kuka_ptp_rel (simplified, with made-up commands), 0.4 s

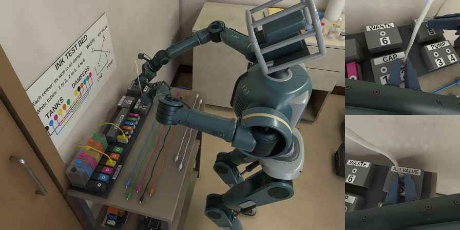R joints 92 41 -114 74 81 -23 22, 686 -233 62, 67 27 -69, 38 -93 1, 10. L joints 96 -1 -119 75 55 -39 75, 596 -111 63, 63 -33 -71, -47 -88 -1, 10. Torso joints 359. Base. Camera 142 836 986, 22 -67 -71, -96 -28 -3

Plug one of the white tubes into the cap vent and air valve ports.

R: PTP_REL {A1 -0.68, A2 -0.29, A3 -0.02, A4 -0.41, A5 -0.25, A6 0.38, A7 0.17}
R: GRIP(0.0)
L: PTP_REL {A1 -0.72, A2 -0.15, A3 -0.16, A4 -0.44, A5 -0.71, A6 0.21, A7 0.30}
L: GRIP(0.0)
